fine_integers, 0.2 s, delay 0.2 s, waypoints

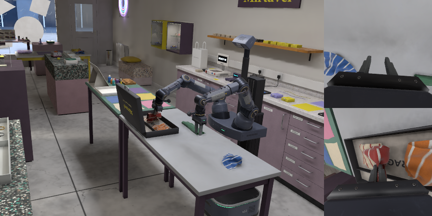R 632 -285 949, 0 -52 -86, 0 86 -52, 3. L 578 303 992, 0 0 -100, 0 -100 0, 40. Base. Camera 1677 1952 1774, -42 -85 -30, -90 43 4
63239,-28537,94924,4,-30255,8444,317,57794,30350,99187,31409,18,4,4002,0,0,0

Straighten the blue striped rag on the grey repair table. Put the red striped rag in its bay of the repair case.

63205,-26301,91424,24,-30562,7382,110,57759,30399,99210,31451,-70,0,4002,48,-62,3
